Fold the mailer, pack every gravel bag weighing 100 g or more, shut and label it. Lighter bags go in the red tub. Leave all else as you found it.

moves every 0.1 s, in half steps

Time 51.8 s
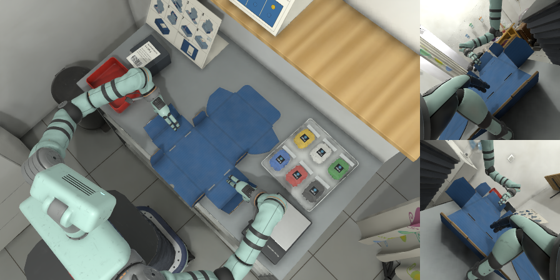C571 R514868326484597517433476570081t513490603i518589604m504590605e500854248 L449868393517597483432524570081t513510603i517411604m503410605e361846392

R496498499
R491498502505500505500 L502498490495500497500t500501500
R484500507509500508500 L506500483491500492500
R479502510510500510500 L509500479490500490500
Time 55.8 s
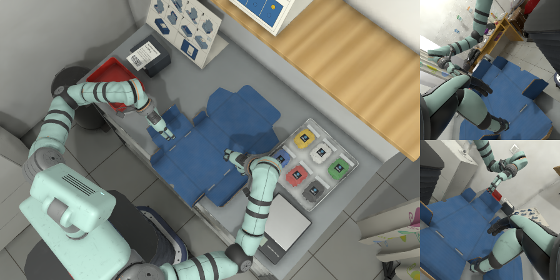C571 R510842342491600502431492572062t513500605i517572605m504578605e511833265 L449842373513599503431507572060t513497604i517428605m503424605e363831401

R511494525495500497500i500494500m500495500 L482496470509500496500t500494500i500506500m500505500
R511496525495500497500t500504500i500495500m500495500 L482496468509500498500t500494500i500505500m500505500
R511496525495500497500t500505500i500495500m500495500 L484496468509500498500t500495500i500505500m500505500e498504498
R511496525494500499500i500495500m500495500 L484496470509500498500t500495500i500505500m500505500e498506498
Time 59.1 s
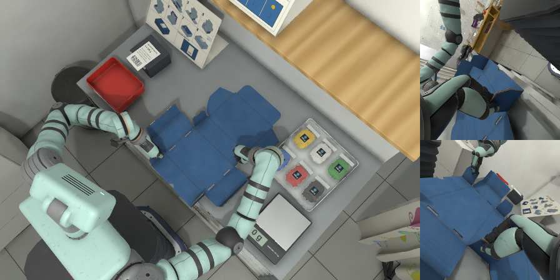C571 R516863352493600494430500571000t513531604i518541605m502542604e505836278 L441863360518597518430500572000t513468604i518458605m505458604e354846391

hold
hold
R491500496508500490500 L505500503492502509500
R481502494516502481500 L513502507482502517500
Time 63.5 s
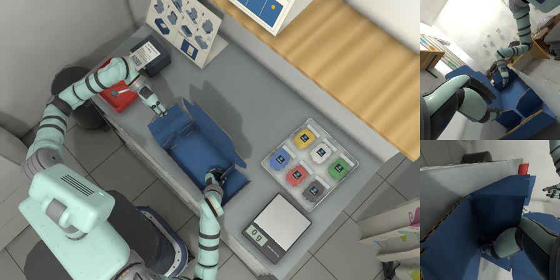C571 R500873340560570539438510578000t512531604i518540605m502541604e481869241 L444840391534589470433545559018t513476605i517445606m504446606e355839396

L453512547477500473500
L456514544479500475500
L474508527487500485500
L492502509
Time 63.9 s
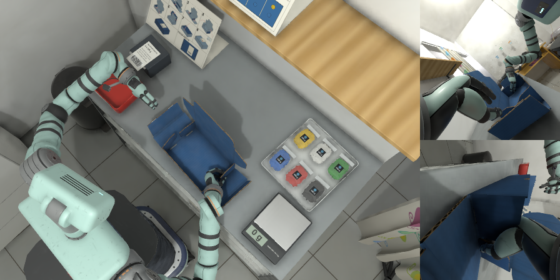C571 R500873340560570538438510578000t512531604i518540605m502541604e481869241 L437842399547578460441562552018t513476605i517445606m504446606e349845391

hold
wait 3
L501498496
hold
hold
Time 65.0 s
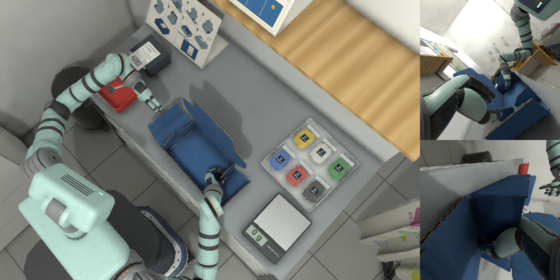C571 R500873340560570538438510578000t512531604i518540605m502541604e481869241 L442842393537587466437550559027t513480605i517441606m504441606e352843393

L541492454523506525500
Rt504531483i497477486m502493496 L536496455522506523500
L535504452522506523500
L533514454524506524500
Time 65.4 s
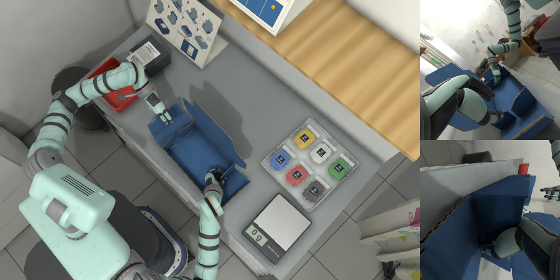C571 R500873340560570538438510578000t512531604i518540605m502541604e481869241 L450844384518597481432526569030t513482605i517440606m504439606e361836398

L528524455524506524500
L524538454524506522500
L521550458522506519500
L515560470515504514500
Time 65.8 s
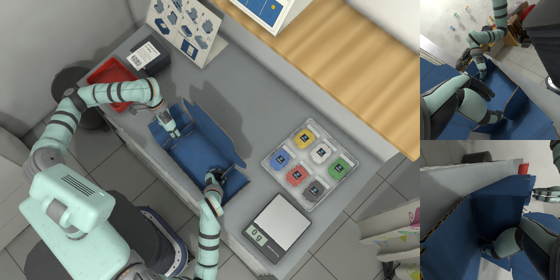C571 R500873340560570538438510578000t512531604i518540605m502541604e481869241 L454852376503600496433505574031t513482605i517440606m504439606e371833399

L508568483509502508500e512538480
L510558484
L515542479
L520524474
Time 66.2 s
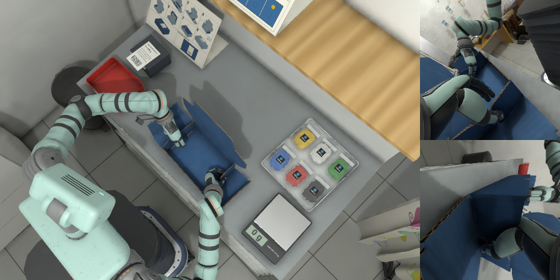C571 R500873340560570538438510578000t512531604i518540605m502541604e481869241 L457866372499600500434500575031t513482605i517440606m504439606e374840395

L522508474
L514500483
L501492494
L490460508
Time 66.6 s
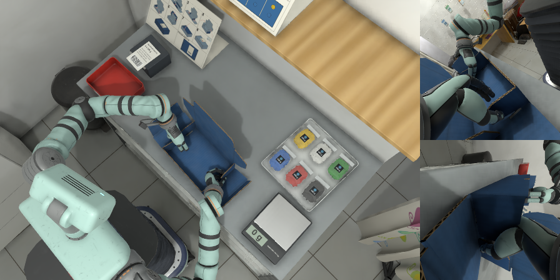C571 R500873340560570538438510578000t512531604i518540605m502541604e481869241 L459865369499600500434500575031t513482605i517440606m504439606e377841394

L481426520498498498500
L479412532493496492500
L479414539485496486500e472474516
L478430546478494481500
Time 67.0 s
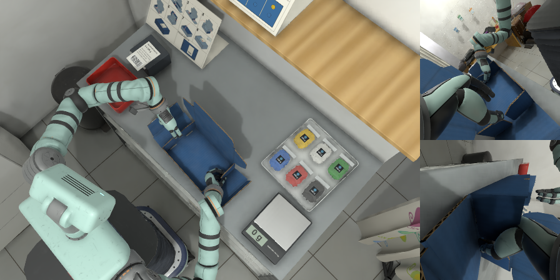C571 R500873340560570538438510578000t512531604i518540605m502541604e481869241 L455847376507599492432511573031t513482605i517440606m504439606e372833399

L474450554474492476500
L472466555475492474500
L467478556475494474500
L461490555473496474500
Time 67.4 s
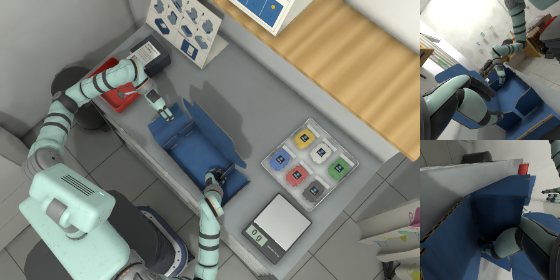C571 R500873340560570538438510578000t512531604i518540605m502541604e481869241 L450841387525594476433534565031t513482605i517440606m504439606e361836398

L456502554473498474500
L451510555475498474500
L454512551477498475500
L471508531485500484500
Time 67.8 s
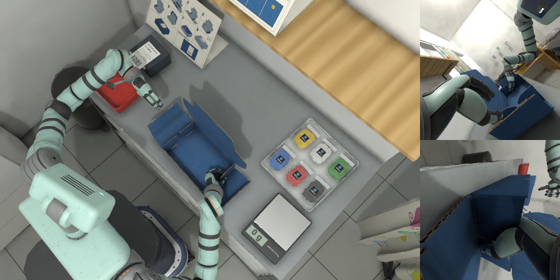C571 R500873340560570538438510578000t512531604i518540605m502541604e481869241 L440842399544580459442560554031t513482605i517440606m504439606e352843394

L490504508495500495500
hold
hold
hold
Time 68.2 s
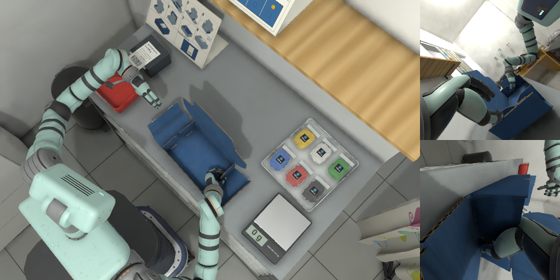C571 R500873340560570538438510578000t512531604i518540605m502541604e481869241 L439842400545579458442562554031t513482605i517440606m504439606e352844393

L490540508498502498500t500502500i500498500m500499500
L484584517497502497500t500505500i500495500m500495500
L495590503
L514578483502500502500
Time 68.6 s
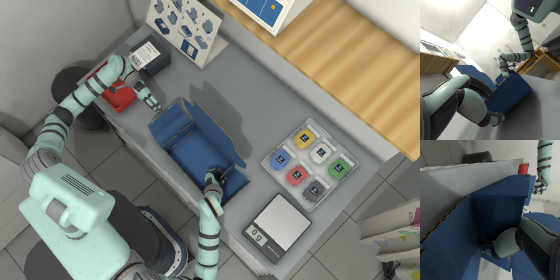C571 R500873340560570538438510578000t512531604i518540605m502541604e481869241 L438859401545577456444563553039t513486605i517435606m504435606e352849389

L526552467
L533524460502500500500
R502504498 L535500461500500498500e522522482
R502508498 L535484461498502498500
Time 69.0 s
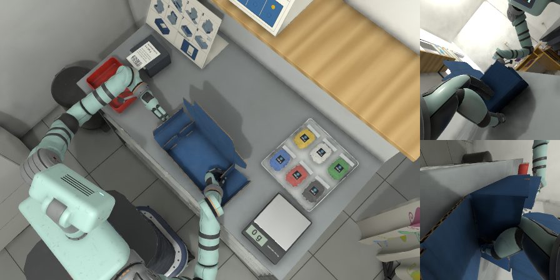C571 R500873340560570538438510578000t512531604i518540605m502541604e481869241 L445864393545577456444563553040t513487605i517435605m504434606e356855385

Rt505532482i497476485 L535476461497504495500m500500499
R502510498 L537474461495506493500
L538478459499504494500i501498500
L538482457506500491500
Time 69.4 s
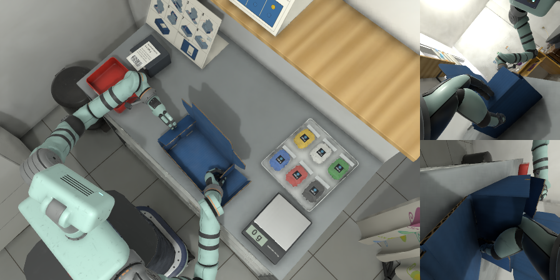C571 R500874340559571538438510578000t512531604i518540605m502541603e481869241 L453859385548575454449566555040t513487605i518436605m504434605e362857383

L538488459510496492500
L538492459511492494500i500498500
L535498461520492502500
L530502464527492510500
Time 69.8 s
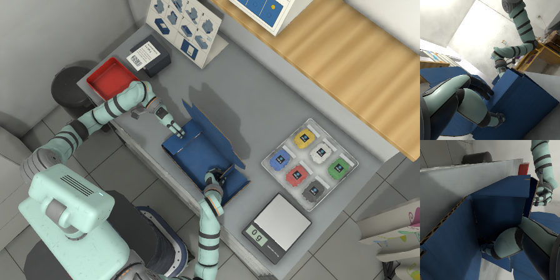C571 R500874340559571538438510578000t512531604i518540605m502541603e482869242 L461858377550579466447560560041t513487605i518433605m504434605e365860380

L520504476530494513500
L508504490532496513500
L505504495532496511500i500501500
L506506493532496511500t500498500
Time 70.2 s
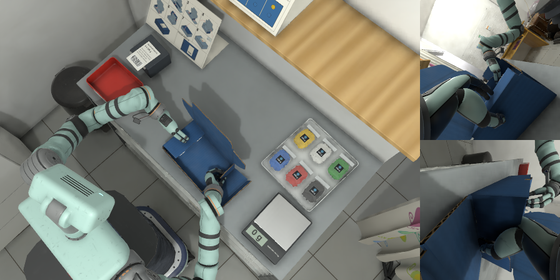C571 R500874340559571538438510578000t512531604i518540605m502541604e482869242 L463860375544589488440539570042t513488605i518433605m504434605e366857383

L506508493532496511500t500499500i500502500e510490508
L506508493532496511500e513492507
L506508493533496509500i500502500
L505510495533496507500
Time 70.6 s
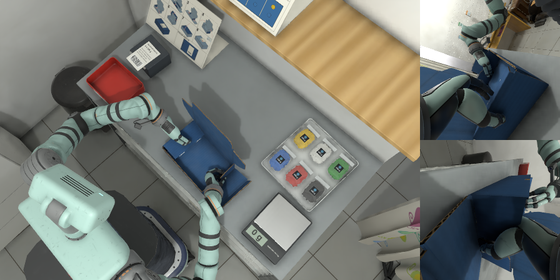C571 R500874340559571538438510578000t512531604i518540605m502541604e482869242 L464862375537592513435516575041t513488605i518434605m504434605e368855385

L503514495532496503500
L503516495533496497500t500499499
L503518495532498493500i500501500
L501520496531500488500t500498499
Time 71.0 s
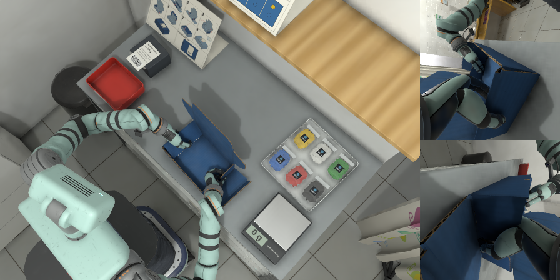C571 R500874340559571538438510578000t512531604i518540605m502541604e482869242 L464866375540585536434500575041t512488604i518434605m504434605e368856383

L500522498531500488500t500498500
L501520496531500488500e487530466
L501512496t501498500e493520476
L501510496507500497500t502497501
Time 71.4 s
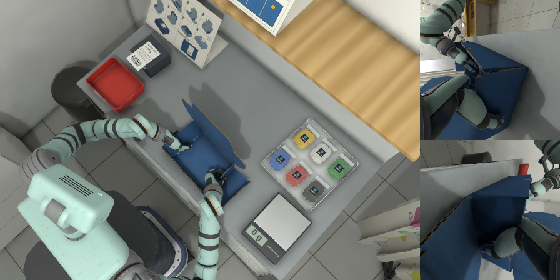C571 R500874340559571538438510578000t512531604i518540605m502541603e482869242 L464868375545575548434492575041t510488604i518434605m504434605e365861379

Lt503497501
Lt504497501
Lt503498500m500502500
L502510498501496496500t503499500i500500501m500504500
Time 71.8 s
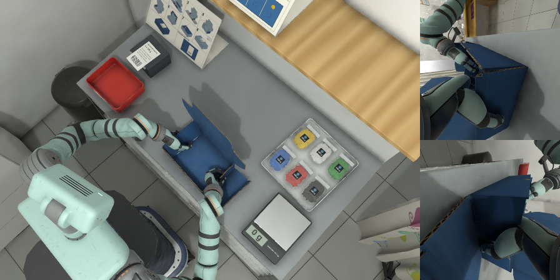C571 R500874340559571538438510578000t512531604i518540605m502541603e482869242 L464868375545575548435491575041t511488604i518434605m504435605e366861379

L500510498501494494500i500500501
L500510500502494492500i500501500m500504501
L502510500502494492500i500501499m500504500
L500508500502494492500t502499500m500504500
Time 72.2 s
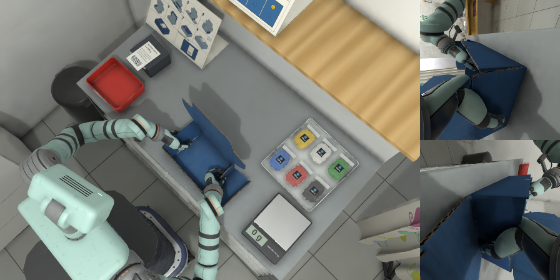C571 R500874340559571538438510578000t512531604i518540605m502541603e482869242 L463869376546575548432494573039t512488604i518434605m504440605e364862378

L500508500502494492500
R503508497 L502506500502494492500t502488499i500508499m500504499
L500504500502494492500t502476495i500515497m500507497
L500506500501492494500t503468490i499521495m500511496
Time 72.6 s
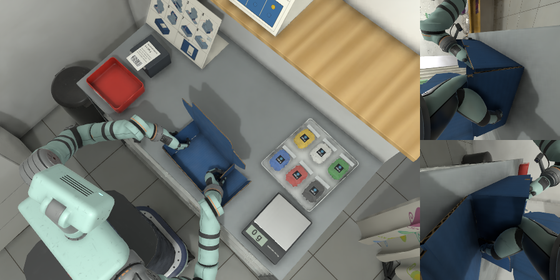C571 R500874340559571538438510578000t512531604i518540605m502541603e482869242 L463870377547573549430498571023t512478603i518441604m504444604e362863376

L500504500499492494500t502477492m500510496
L500502500499494494500t503476491i499517495m500512497
L500500500501496494500t504476491i500516495
L500500500499496496500m500512496
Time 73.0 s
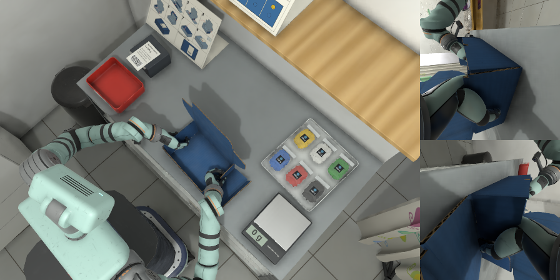C571 R500874340559571538438510578000t512531604i518540605m502541604e482869241 L463870377549572550428501569017t511475602i517445604m503447604e360865373

L500500502499494496500
L499500504499494496500
L499500504499496496500
L500500502499496496500
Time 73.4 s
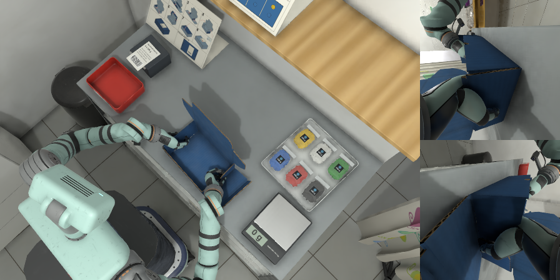C571 R500874340559571538438510578000t512531604i518540605m502541604e482869242 L462870377549571550426504567014t510473602i518446604m503447604e358866372

hold
hold
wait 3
L502500502
hold
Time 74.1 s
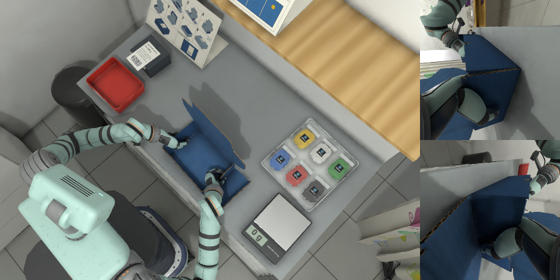C571 R500874340559571538438510578000t512531604i518540605m502541604e482869242 L462870377549571550425504566014t510473602i518446604m503447604e358866371

hold
Lt507479492i499514495m501512495
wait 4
L500502502
hold
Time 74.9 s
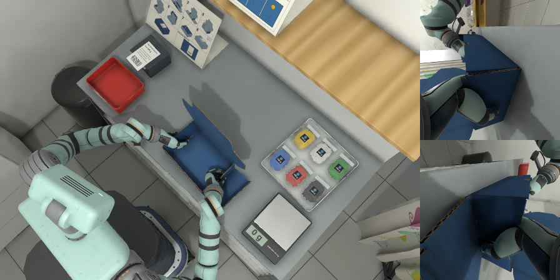C571 R500874340559571538438510578000t512531604i518540605m502541604e482869242 L462870377549571551425505566014t510473602i518446604m503447604e358866371

hold
hold
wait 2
Rt506533482m502494497
hold
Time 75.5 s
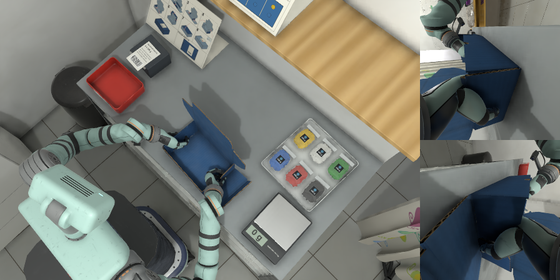C571 R500874340559571538438510578000t512531604i518540605m503541604e482869242 L462870377549571551425504566014t510472602i518446604m503447604e358867371

hold
Rm501496498
Rm500497499
Lt508480492m501512494
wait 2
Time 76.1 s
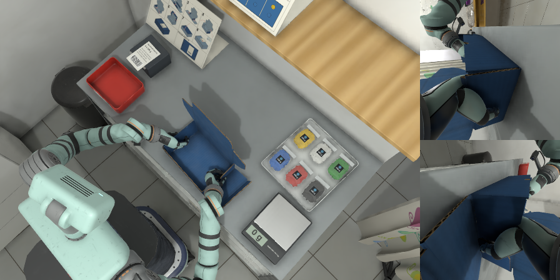C571 R500874340559571538438510578000t512531604i518540605m504542604e481869242 L462870377549571551425504566013t510472602i518446604m504447604e358866371

R502502498t503518493i499487494m500498499 L502504500
R500494498t501500500i500499500m501500500 L502504500502498502500
R500480500t500499500i500501500m500501500 L502504500
R497462503t500498500i501502500m500501500 L502506500
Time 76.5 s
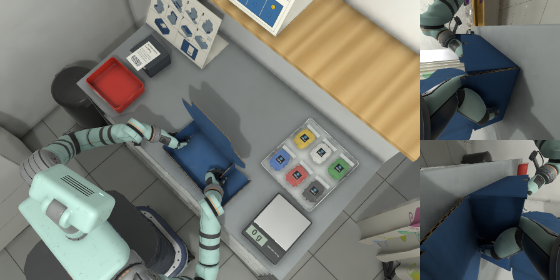C571 R500871340560571538438510578001t513529605i517542605m504543604e482869242 L463870377548571551425503566012t511472602i517447604m504448604e359867371

R496430501t499499499i500503500m500502499
R498404498500500502500t499498500m500503500
R504410491497498516500t500493500i500511500m500510501e550462533 L500504502t508478492i499516494m500515495
R510428484496498530500t500494500 L500504502500498500500
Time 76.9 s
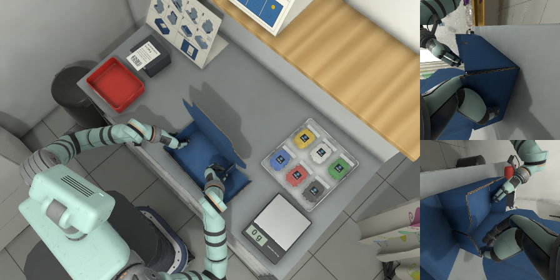C571 R501853338554575538437506578011t512525604i517548605m504549605e491863248 L463871377548571552425503566011t510472602i517448604m504448604e359867371

R511446480494498536500t500497500m500508501
R513462478492496537500
R513472476493496540500t500501500 Lt509477490m501514493
R513478476493498540500
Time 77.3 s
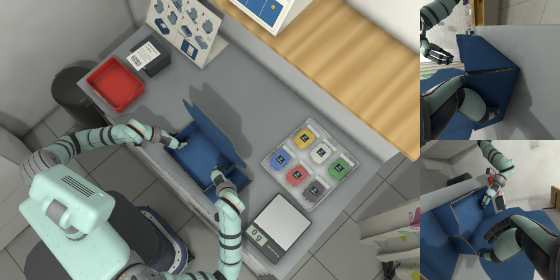C571 R502847334533587536436493576018t512523604i517554605m504554605e500854247 L463870377548571552425503566011t510472603i516449604m503449605e359867371

R513478478493498540500
R513478478494496538500e517480489
R513480476494496538500
R516482475496496538500
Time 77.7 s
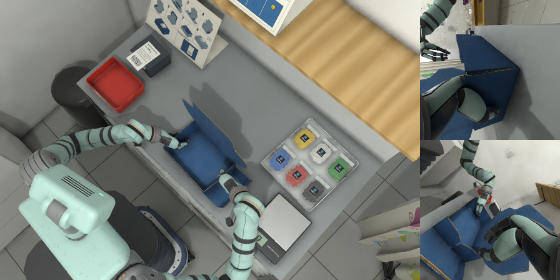C571 R505842328502595532439476575018t512524604i517554605m504555605e505849243 L463870377548571552425503566010t511472603i516449603m504449605e359867371

R519486471500496539500
R524488466502496537500
R532496458511498533500
R539504451518498530500e480524469
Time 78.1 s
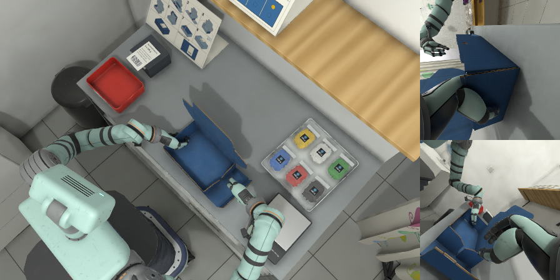C571 R510840320475589537446455571018t512524604i517554605m504555605e505848237 L463870377548571552425503566010t510472603i516449603m504449605e359867371

R546510447525498528500
R546512451526500522500
R527508469516500512500
R506502491505500503500
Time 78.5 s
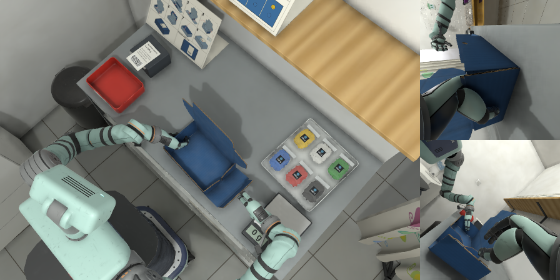C571 R518842311463579550453438563018t512524604i517554605m504555605e501853231 L463870377548571552425503566010t511472603i516450603m504449605e359867371

hold
R498498502
hold
hold
R497500503
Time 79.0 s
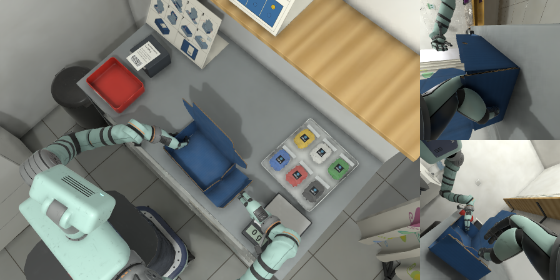C571 R517842311463579550453438563018t512524604i517554605m504555605e500853231 L463870377548571552425503566010t511472603i516450603m504449605e359867371

hold
hold
R498498502
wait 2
R514540493502498500500t500494500i500506500m500506500
